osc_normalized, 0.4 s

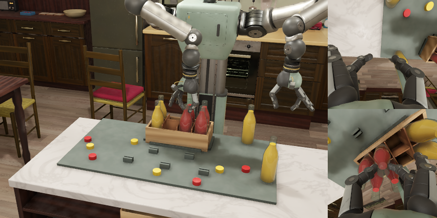R 451 -20 192, -1 -4 -100, -52 -85 4, 19, tips 0 -18 143, 23 78 145, 0 19 146, -23 77 145. L 480 381 265, 0 -1 -100, -3 -100 1, 45, tips 0 32 145, 23 -100 131, 0 -31 147, -23 -100 131. Base. Camera 1870 229 824, -89 -22 -41, -25 97 1

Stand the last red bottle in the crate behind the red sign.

[0.001, -0.001, -0.019, 0.000, 0.000, 0.000, 0.91, 0.000, -0.155, 0.086, 0.000, 0.000, 0.000, 0.000, 0.233, 0.161, 0.000, 0.000, 0.000, 0.109, -0.030, -0.021, 0.001, 0.004, 0.062, 0.29, 0.000, 0.000, 0.000, 0.000, 0.000, 0.000, 0.000, 0.000, 0.000, 0.000, 0.000, 0.000, 0.000, 0.000, 0.000]
